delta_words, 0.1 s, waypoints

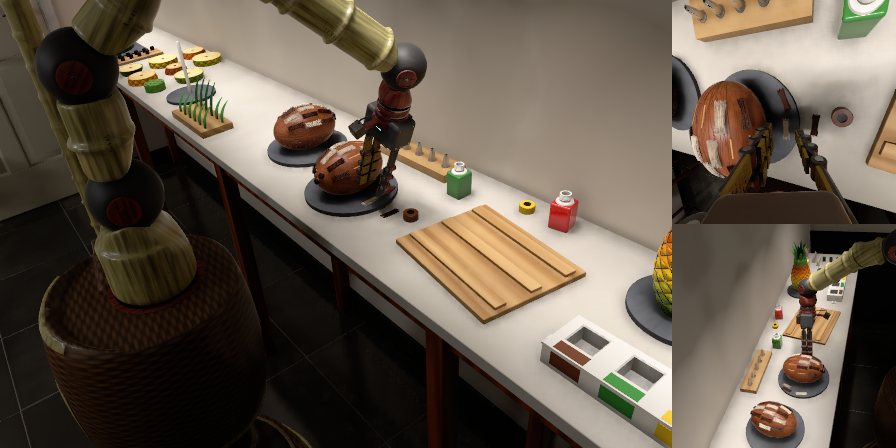R 20 589 1035, -23 94 24, 57 33 -75, 36. Base. Camera 1510, -6 55 83, 99 11 0

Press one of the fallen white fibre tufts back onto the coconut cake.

R left 4 down 17 near 1 tipnear 4 cw 2 tipright 6 B500501500
